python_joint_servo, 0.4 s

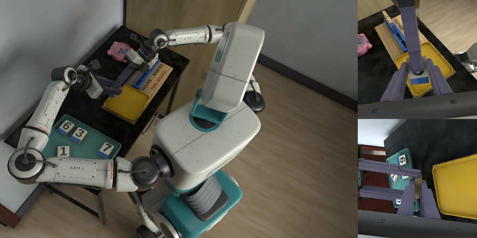R joints 102 29 -95 99 -60 48 62, 445 86 144, -1 71 -71, 0 -71 -71, 11. L joints 100 57 -92 106 -51 62 -48, 444 96 147, 0 -71 -71, -100 0 0, 41. Torso joints 197. Base. Camera -150 453 1072, 31 -45 -84, -61 -77 19
right.servo_j([1.777, 0.498, -1.655, 1.733, -1.054, 0.832, 1.088])
right.gripper.move(0.011)
left.servo_j([1.744, 0.997, -1.605, 1.845, -0.891, 1.077, -0.836])
left.gripper.move(0.041)
torso.move(0.197)
base.move(0.000, 0.000, 0.000)

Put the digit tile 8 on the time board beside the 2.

right.servo_j([1.776, 0.500, -1.654, 1.734, -1.052, 0.833, 1.087])
right.gripper.move(0.000)
left.servo_j([1.744, 0.999, -1.604, 1.845, -0.890, 1.077, -0.838])
left.gripper.move(0.056)
